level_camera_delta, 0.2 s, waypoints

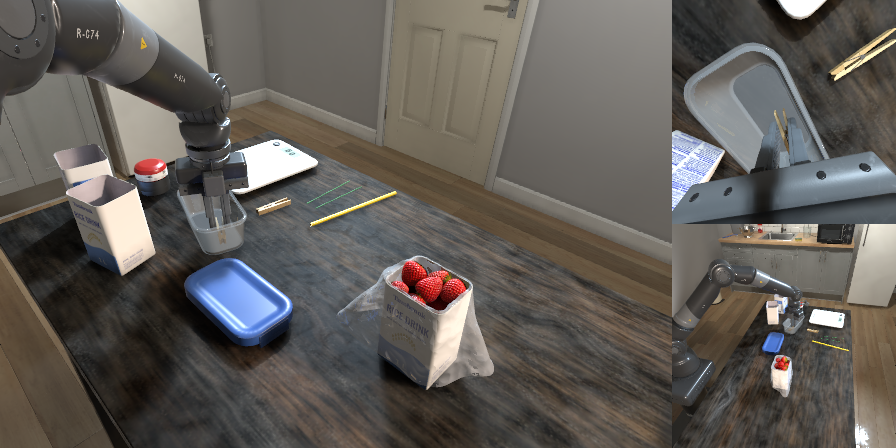R -198 456 660, 0 100 0, 96 0 28, 13. Camera 483, 1 57 82, 100 -2 0

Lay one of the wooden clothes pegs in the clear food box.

R500507500500500500515
